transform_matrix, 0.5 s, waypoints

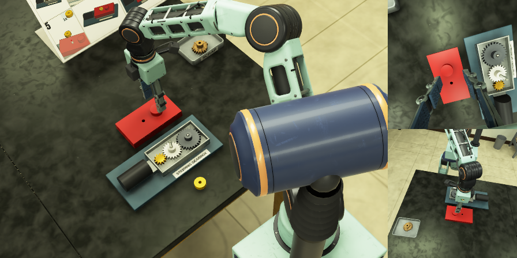R 573 61 106, -1 0 -100, -100 -3 1, 52. Base. Camera -291 432 1295, 49 -27 -83, -59 -80 -9
matrix: 0.035 -0.999 -0.008 0.573 -0.999 -0.035 0.004 0.061 -0.005 0.008 -1.000 0.106; gripper: 0.052
base: 0.000 0.000 0.000

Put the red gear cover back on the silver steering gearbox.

matrix: 0.038 -0.999 0.005 0.588 -0.999 -0.038 -0.002 0.056 0.002 -0.005 -1.000 0.088
